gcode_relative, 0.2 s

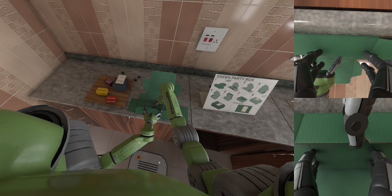R 528 -27 896, 1 0 -100, -2 100 0, 126, tips 18 -75 147, 18 75 146, -18 75 146, -18 -74 147. L 458 46 936, 88 0 -47, -1 100 -1, 102, tips 18 59 146, 18 -59 146, -18 -58 147, -18 58 147. Base. Head 12 56. Camera 95 16 1644, 55 12 -83, 21 -98 0

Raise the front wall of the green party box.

T1 G91 G1 X1.2 Y0.0 Z-0.7 A0.0 B0.0 C0.0 S118.7
T1 M100 (middle) 0.0 -0.9 0.3
T2 G91 G1 X-23.7 Y-0.8 Z16.0 A0.1 B0.4 C-0.1 S124.8
T2 M100 (thumb) 0.8 12.4 -0.1
T2 M100 (index) 0.0 -13.5 -0.4
T2 M100 (middle) 0.0 -10.4 0.0
T2 M100 (ring) 0.0 10.5 0.0
